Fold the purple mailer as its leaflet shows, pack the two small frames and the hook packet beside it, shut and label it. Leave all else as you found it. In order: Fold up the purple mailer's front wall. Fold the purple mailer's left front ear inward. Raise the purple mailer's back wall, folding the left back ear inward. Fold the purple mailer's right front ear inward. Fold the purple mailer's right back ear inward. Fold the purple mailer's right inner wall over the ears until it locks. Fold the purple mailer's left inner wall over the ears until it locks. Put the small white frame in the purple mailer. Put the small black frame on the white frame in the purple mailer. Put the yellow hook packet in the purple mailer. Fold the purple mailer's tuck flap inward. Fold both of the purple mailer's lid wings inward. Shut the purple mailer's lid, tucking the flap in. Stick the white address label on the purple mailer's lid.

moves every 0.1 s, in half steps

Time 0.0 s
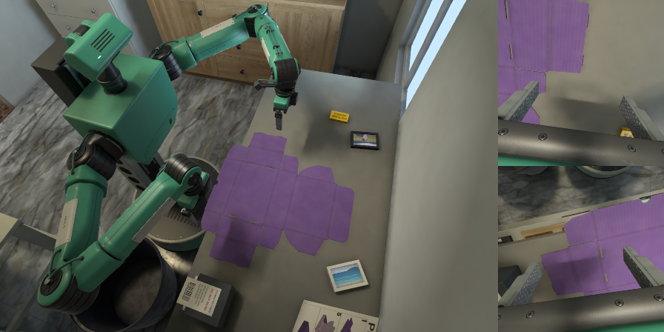C559 R445711341499600500535500594110e382668275 L515713430499600501535500594110e493670520

R497498501 L497498501
R497496501 L497496501
R497490501e502492501 L499490502e501494496
R499482502e502484501 L499482502e501484496
R499472502e504474501 L497472501e501474496
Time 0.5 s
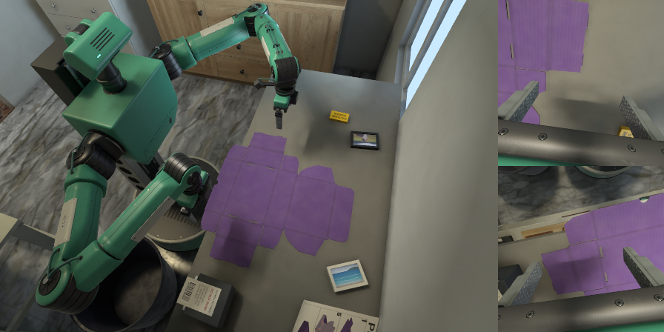C559 R445709341499600500535500594110e381667275 L515711430499600501535500594110e493669520

R497466501e504468501 L497464501e501468496
R497458501e502464501 L498456499e501464496
R497456501e504466501 L497456501e501464496
R500456500e504464501 L497458501e501464496
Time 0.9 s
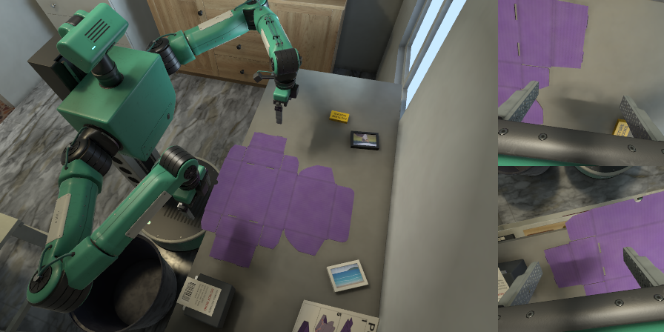C559 R445701341499600501535500594110e382659275 L515703430499600501535500594110e493661520

R500460500e504464501 L497460501e501464496
R497464501e502466501 L497464501e503468497
R497462501e503464499 L497462501e503466497
R497456501e502458501 L499456502e501460496
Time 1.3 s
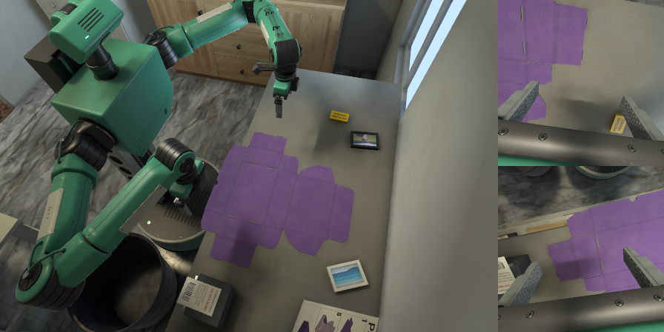C559 R445694341499600501535500594110e382651275 L515696430499600501535500594110e493654520

R497460501e502462501 L499460502e501460496
R497464501e504466501 L497464501e501464496
R497462501e504466499 L497464501e503466497
R497456501e504460501 L498458499e501460496
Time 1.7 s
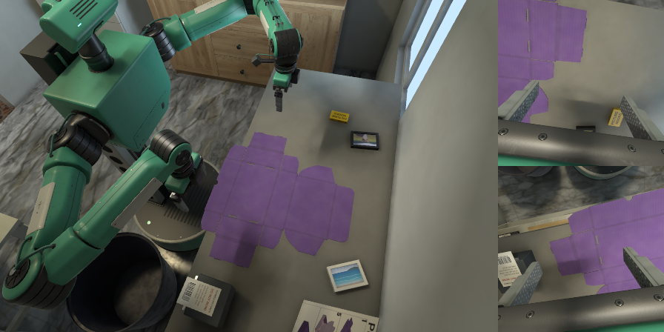C559 R445686341499600500535500594110e382643275 L515688430499600501535500594110e493645520

R497458501e502460501 L497456501e501460496
R497458501e504462501 L497456501e501462496
R499460502e504462501 L497460501e501464496
R499462502e504464501 L499464502e501466496
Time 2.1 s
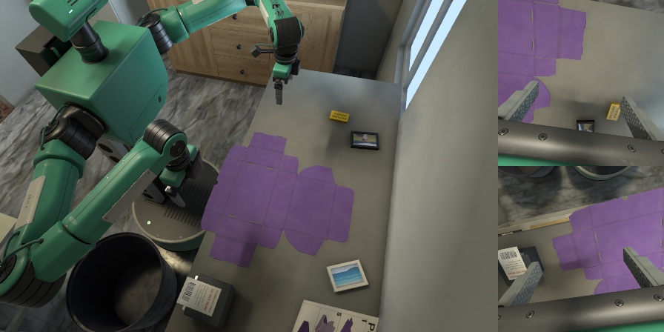C559 R445676341499600501535500594110e382635275 L515678430499600501535500594110e493637520

R497466501e502468501 L499466502e501468496
R497466501e503470499 L497466501e503470497
R497460501e504462499 L497460501e503464497
R497454501e504456501 L497454501e501456496
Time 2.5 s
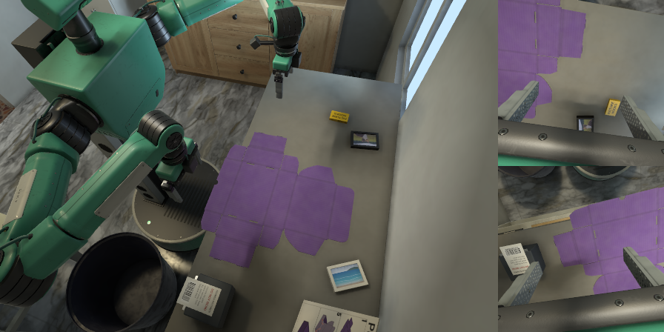C559 R445668341499600501535500594110e382627275 L515671430499600501535500594110e493630520

R497458501e502458501 L497458501e501458496
R497458501e504460501 L497458501e501460496
R499456502e504460501 L497456501e501460496
R499460502e504462501 L497460501e501462496
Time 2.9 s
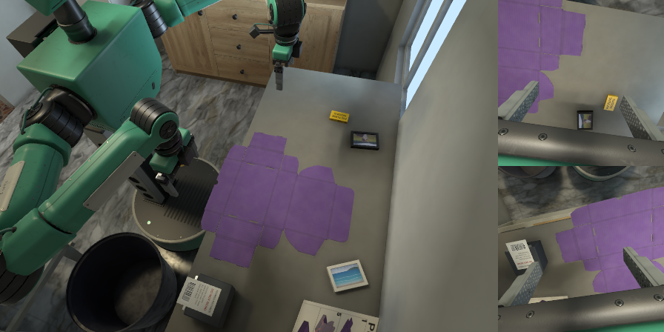C559 R445661341499600500535500594110e382618275 L515663430499600501535500594110e493620520

R497464501e502466501 L497464501e501466496
R497464501e502468501 L499464502e503468497
R497462501e504466501 L497460501e503466497
R497460501e504462499 L497460501e503464497
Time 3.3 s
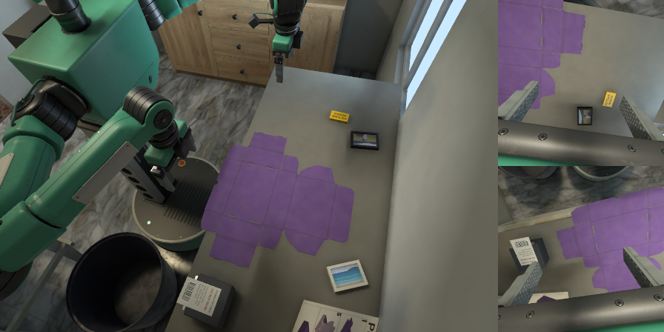C559 R445653341499600501535500594110e382611275 L515655430499600501535500594110e493613520

R497456501e502458501 L497456501e501458496
R497458501e502460501 L497460501e501460496
R497460501e504462501 L497460501e501462496
R497460501e504462501 L497460501e501464496
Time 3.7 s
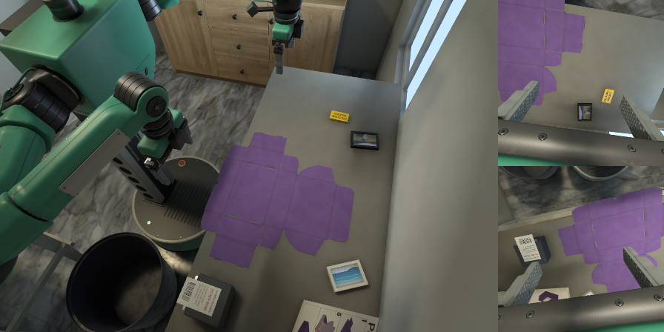C559 R445644341499600500535500594110e381602275 L515646430499600501535500594110e493604520

R497462501e504464501 L499460502e501464496
R497466501e504466499 L497466501e503466497
R497472501e503466499 L497472501e503468499
R497480501e503476499 L497480501e501476498
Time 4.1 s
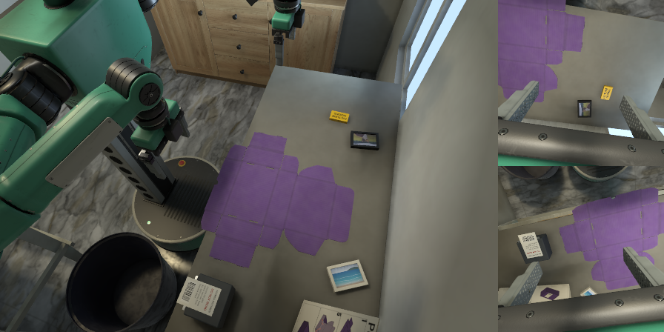C559 R445637341499600500535500594110e381595275 L515639430499600501535500594110e493597520

R499488502
hold
hold
hold
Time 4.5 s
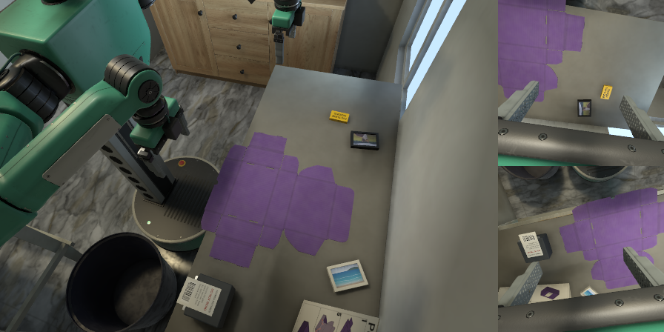C559 R445636341499600500535500594110e382593275 L515638430499600501535500594110e493595520

hold
hold
L497496501 B502504494
R497498501 B506512479
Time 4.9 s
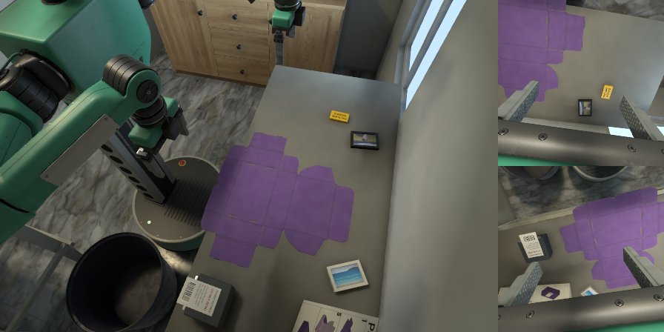C559 R444635341499600501536500593110e381593275 L515638428499600501536500593110e494595520

B511521464
B514525458
B511521466
B505511483
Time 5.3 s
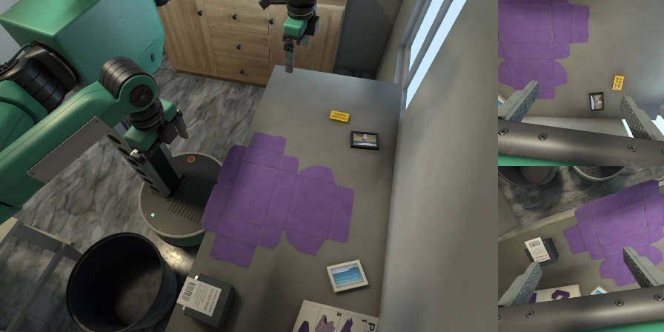C559 R443636340499600501545500589110e372593280 L523639420499600501546500589110e510595512

hold
hold
hold
hold
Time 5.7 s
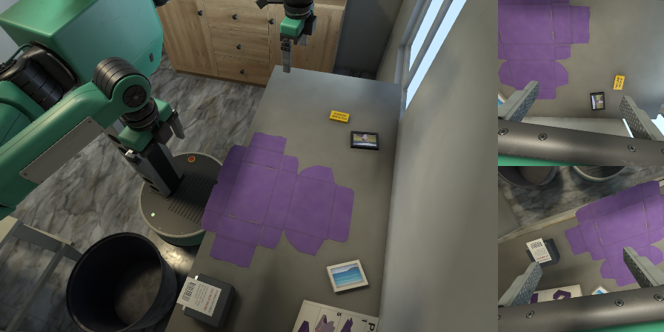C559 R441635339499600501546500589110e371593281 L521637419499600501546500589110e511595511

hold
hold
hold
hold
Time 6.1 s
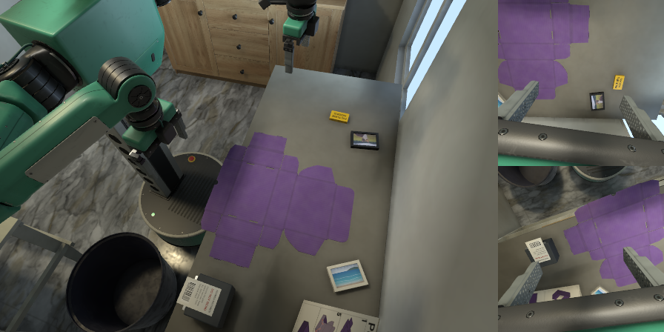C559 R442636339499600501545500589110e371593281 L522638419499600501546500589110e511595511

hold
hold
R499500502
R501502504502500501500
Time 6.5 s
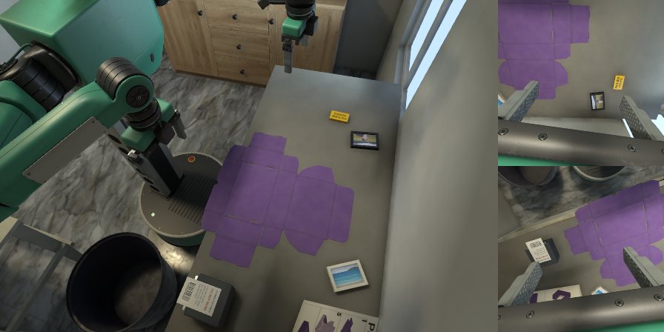C559 R442636339499600501546500589110e371593281 L522638419499600501546500589110e511595511

R503508511504502499500
R503514518509504499500
R505520525513508500500
R507524531517510499500
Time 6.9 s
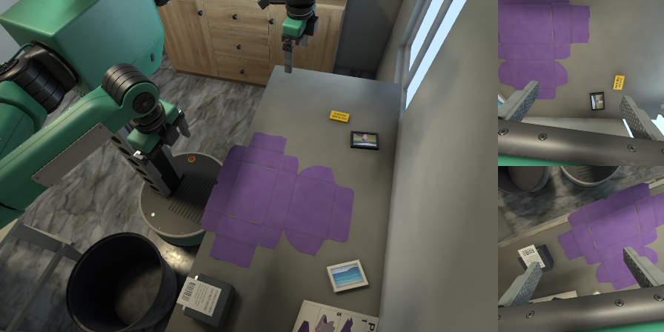C559 R443639342499600507548495587110e372595281 L522638419499600501546500589110e511595511

R509530538519510500500
R509534545523514499500
R511538552527516500500
R511540558531520501500e509544497
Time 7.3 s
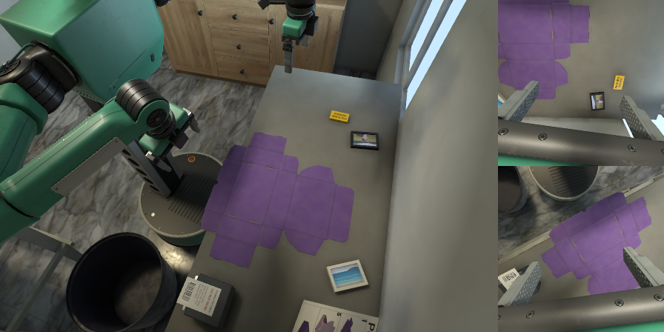C559 R446647353501597525558479579110e374601280 L522638419499600501546500589110e511595511

R512540564535522502500e509554497
R510540568538524505500
R511538573541528509500
R512536575545532510500
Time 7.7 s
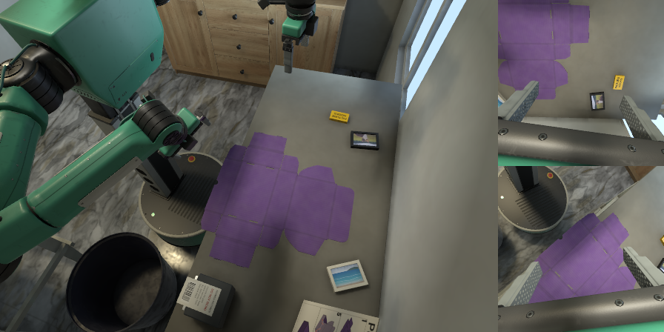C559 R449656367504586551573463557110e375611280 L522638419499600501546500589110e511595511

R512532577546536512500e499564502
R512530575548538515500e497568503
R513526573551540518500e494570506 L497498501
R515520567554542523500e487570507
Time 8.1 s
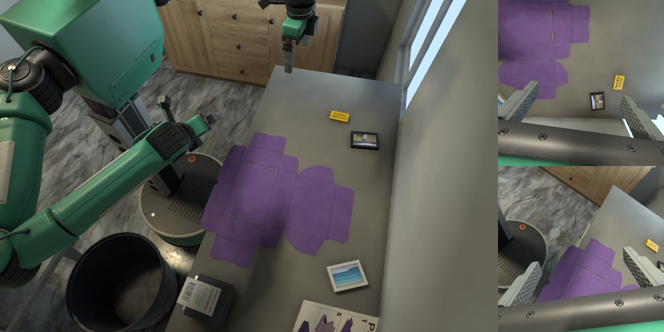C559 R452662382513564575589459520110e375624281 L522638419499600501546500589110e511595511

R517518562554546527500e484572510
R519516554554548529500e481574513
R519516546555550532500e476572516
R520518536556550534500e472570516
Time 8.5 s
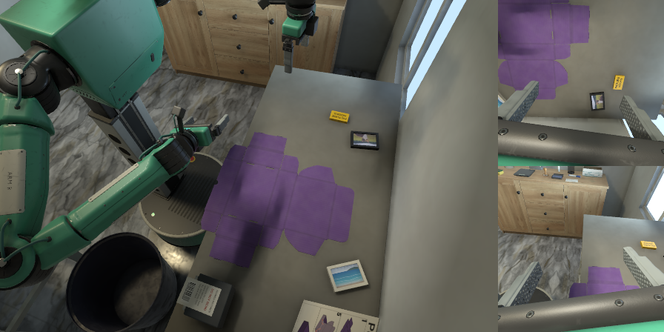C559 R456665392528540587595477480110e371639283 L522638419499600501546500589110e511595511

R521520525558552537500e467570519
R521522515557552539500e464568522
R518528503557552540500e459566525
R515536492556552542500e456564526
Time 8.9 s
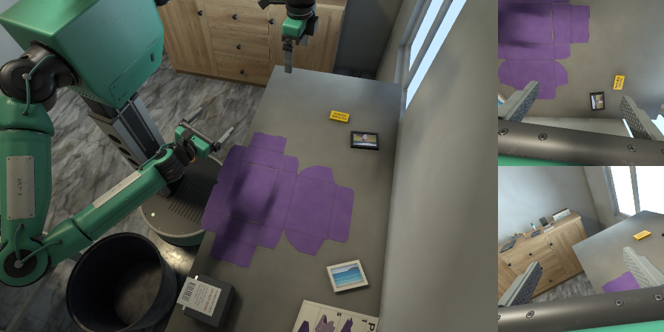C559 R461671395557514581577525442110e363653287 L522638419499600501546500589110e511595511

R512544483556552542500e451560529
R506550475554554542500e451554529
R499558468550554541500
R490562464549552538500
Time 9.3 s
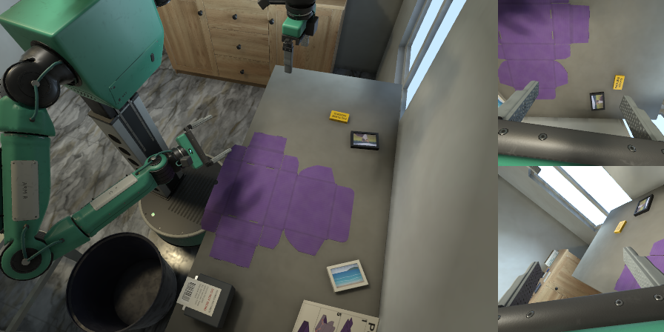C559 R462683389581508558538568437110e352664293 L522638419499600501546500589110e511595511

R481570461546552539500e446538532
R471574458545552539500e449530528
R463574457541550536500e449526528
R456576459538550533500e449524528
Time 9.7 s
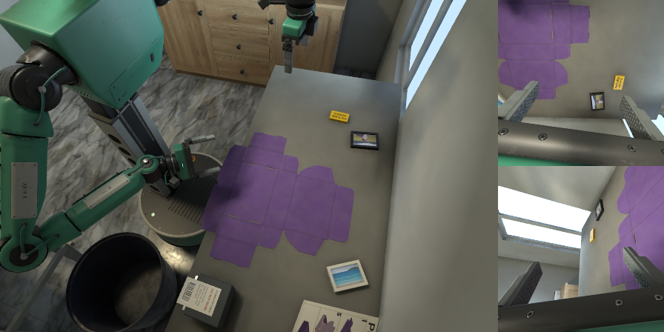C559 R457696381593517532500589454110e340671300 L522638419499600501546500589110e511595511

R447576461534548531500
R442572463530546530500
R437568466527544529500
R434562471523542526500
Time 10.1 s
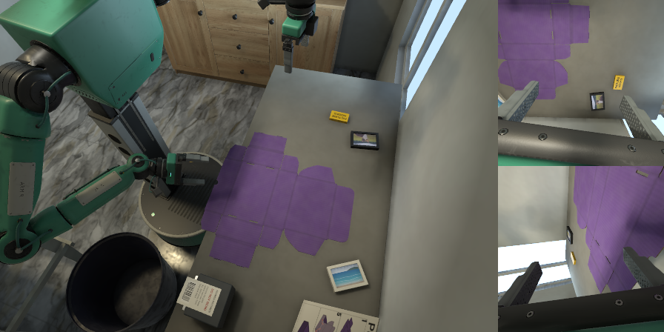C559 R443714372593536503465592484110e330674306 L522638419499600501546500589110e511595511

R435556474518538522500
R436550476515534519500
R439544481513532519500
R444536485512528516500e477502512
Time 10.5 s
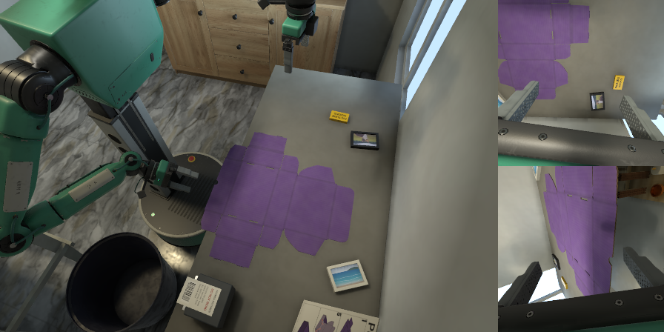C559 R430724368586549485451587505110e321675311 L522638419499600501546500589110e511595511

R449530488510524514500
R457524489507520511500
R464518493503516509500
R476510495502510507500
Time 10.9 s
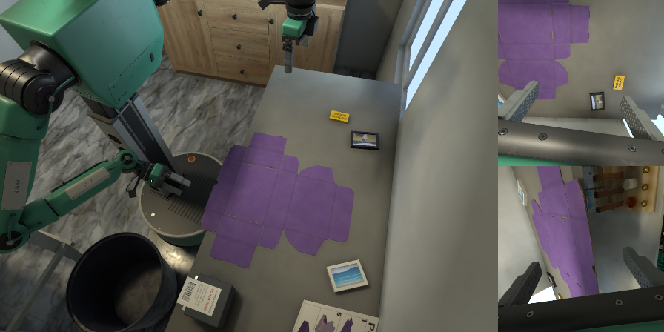C559 R422728366580556477446583515110e317675313 L522638419499600501546500589110e511595511

R486506498503506503500
R494502500
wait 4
R497498501
hold
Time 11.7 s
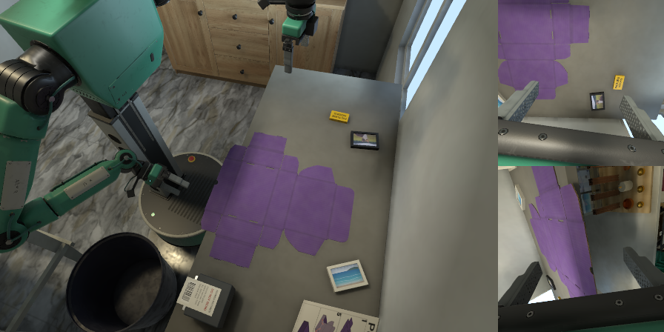C559 R420729366578557476445582517110e316675313 L522638419499600501546500589110e511595511

R497498501
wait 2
L498500499
L503506490
L510520474500498500500
L519538451498496499500e513530450
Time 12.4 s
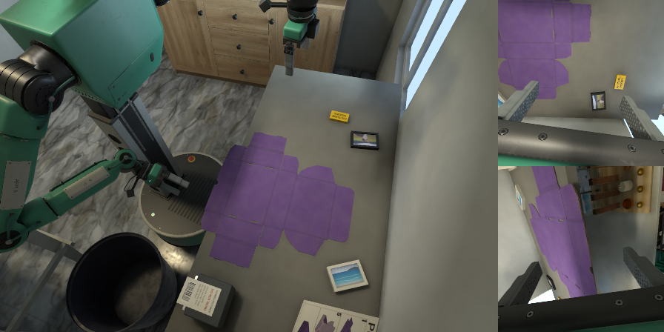C559 R420729366578557476445582517110e316675313 L523640417499600501545500589110e511596509

L528558431499496497500e516550434
L528578415499494497500e516564415
L526598401498492499500e511576403
L517618392496492499500e503590396
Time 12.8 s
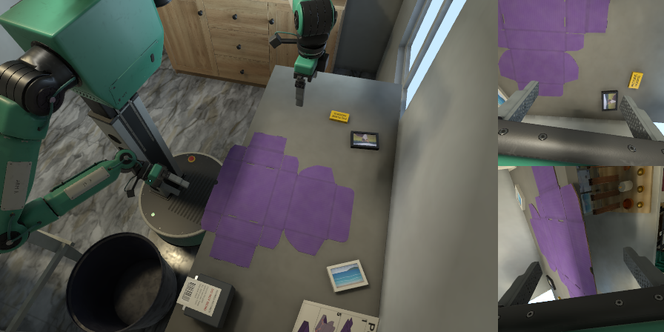C559 R420729366578557476445582517110e316676313 L529656399499600500541500591110e514608492

L505634389498492499500e492602391
L492646391497492501500e479614385
L476656396499492502500e465618391
L461656409499492502500e454614398
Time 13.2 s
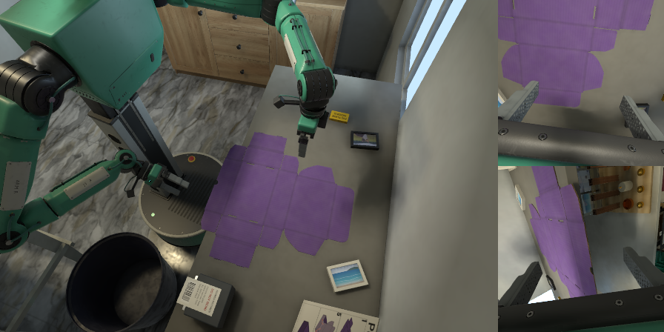C559 R420729365578557476445582517110e316675313 L528682379498600499536502593110e510631469

L449648421501492503500e444608410
L442634436501494503500e443594422
L442616451501494503500e445576435
L446592465501496503500e451560449
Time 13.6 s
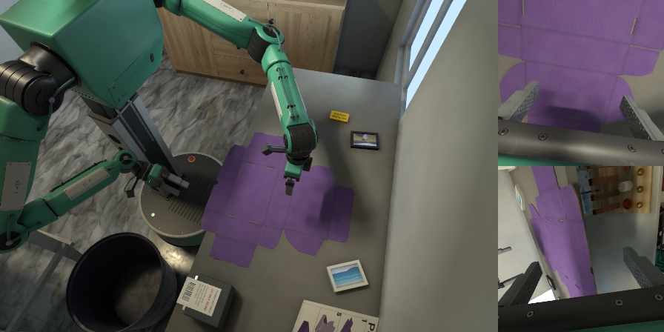C559 R420729365578557476445582518110e316675313 L518712363495600501532501595110e499650453

L458564479501498503500e463542465
L474536490e477526478
L490512497500498500500
L497502501
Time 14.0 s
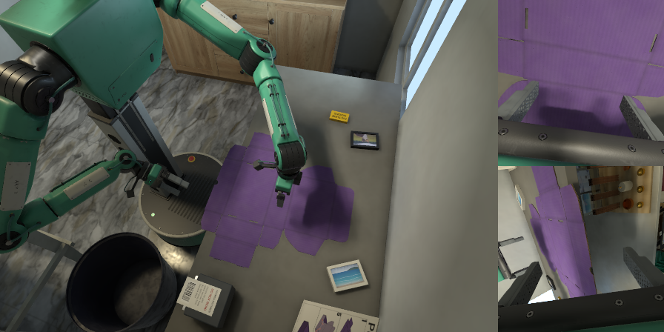C559 R420729365578557476445582517110e316675313 L510724358493600502530500596110e493657448

hold
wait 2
L499496504
L498494506
hold
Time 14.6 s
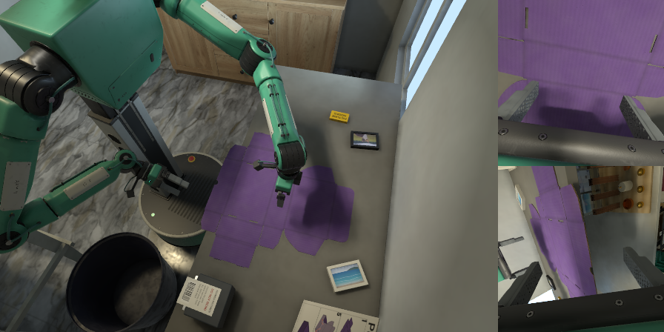C559 R420729365578557476445582518110e316675313 L510724359493600502529500596110e494657448

hold
hold
R505502504497500497500 L492504506
R511506504497500491479 L480512511500500500482
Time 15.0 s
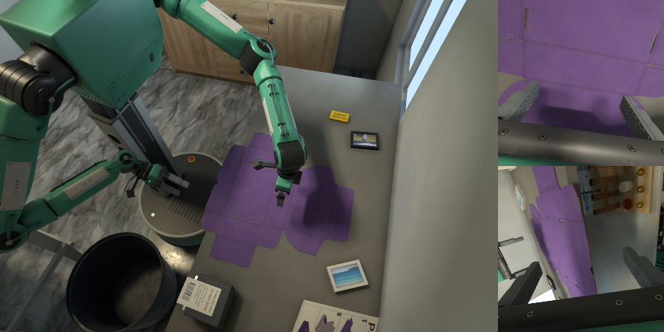C559 R421729365579557476446582517110e316676314 L510724359493600502529500596110e494657449

R520512502495500484500 L465522518
R527518502493500477460 L452530521500500500473
R533520502490500472475 L444540525
R535522502490500470470 L445544523500500500479
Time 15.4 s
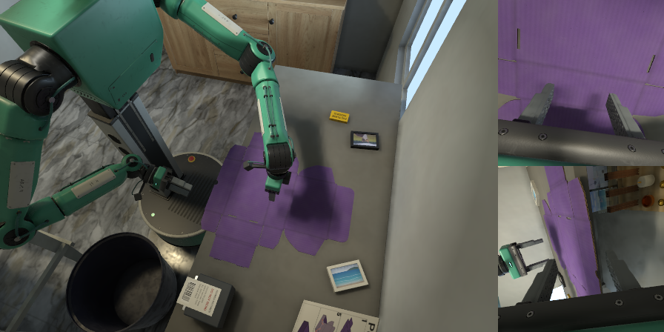C559 R425732366585545474457589513065e317681318 L502729362493600502529500596071e493663453

R535524502490500470500 L452548521
R535524502489500469491 L461550517500502500489
R539526502489500467500e535538528 L476546511e488518505
R541530502490500465500 L489540507e490512499
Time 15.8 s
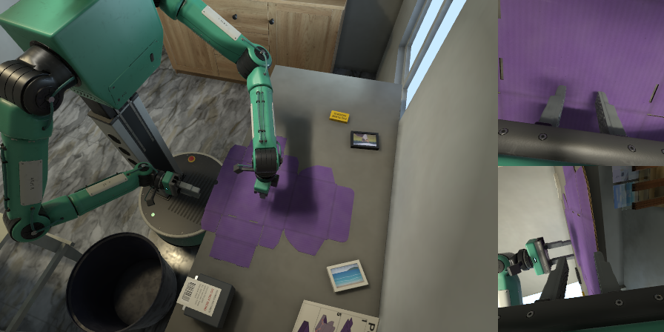C559 R434739365594519471482598505035e322688325 L493741366494600503530499595040e490669456

R542530500490500470500 L497532503e491508495
R538530499493500477500 L499526504
R528522498496498486500 L499514502
R517514499497500495500 L499512504
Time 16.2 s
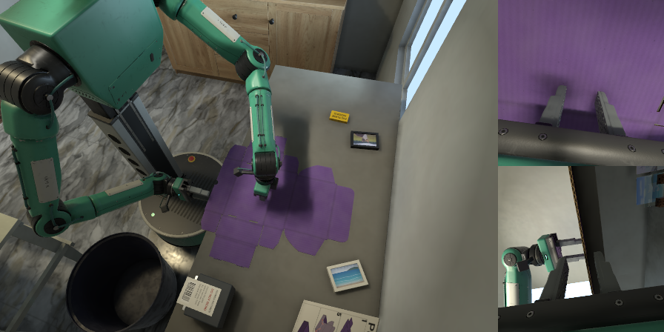C559 R442745365596500471500600500035e331695330 L492745366494600502530500595039e488670456

hold
R504502501
L499512504
R500498500
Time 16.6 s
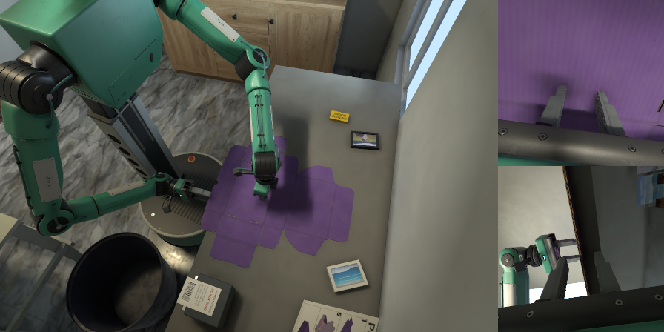C559 R443746365595500470500600499035e332696331 L492746366494600502530500595039e488670456

hold
L494512505502498507500
L487512507504498514500
L476512511507500523500
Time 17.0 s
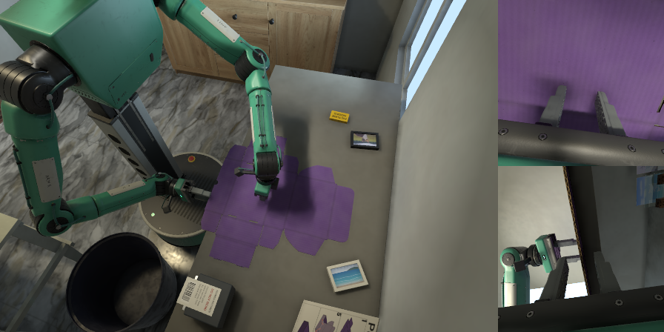C559 R443746365595500470500600500035e331696331 L492745366490599503530500596040e488670455

L464512514510500530500
L462512515509500532500
L464512514508500528500
L474514511507500519500
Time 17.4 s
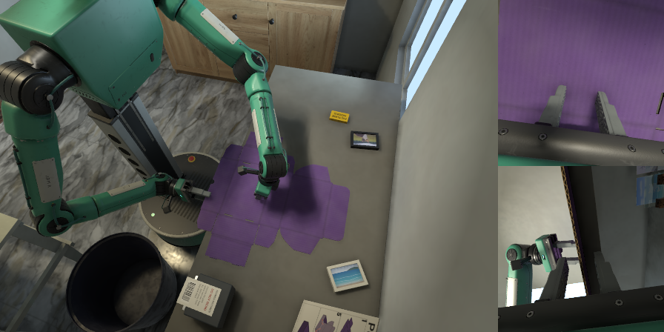C559 R443746365595500470500600500035e331696331 L487745367472596509530500595040e486671452

hold
L487514509502500507500
hold
L489514507
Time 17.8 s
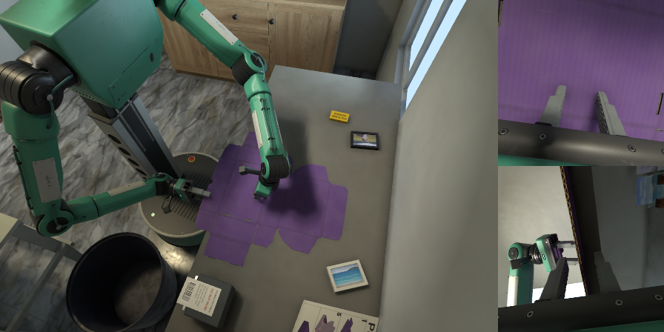C559 R443746365595500470500600500035e331696331 L486745368468594510530500596040e486671452

hold
hold
L491506508
L496496511
L517482520501500504500
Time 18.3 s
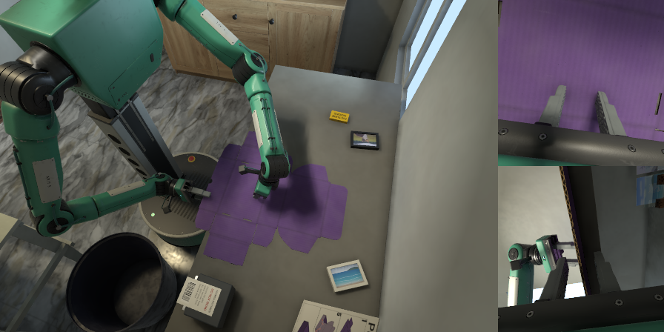C559 R443746365595500470500600500035e331696331 L486744369467594510530500595040e486671452

R502498501 L541470531503500505500
R508498500 L566472545502498507500
R516498496 L580486554501498509500
R518498495500498500500 L582500554501500509500
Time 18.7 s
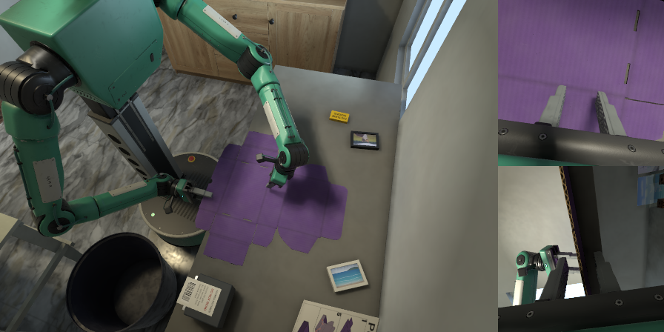C559 R445745364595500470500600500035e332696330 L498740376463592511529500596040e490668457

R518498495 L569512547502500507500e511480497
R511500497 L547520531e505488489
R504498499 L524522518502500501500
R500498500 L506518508
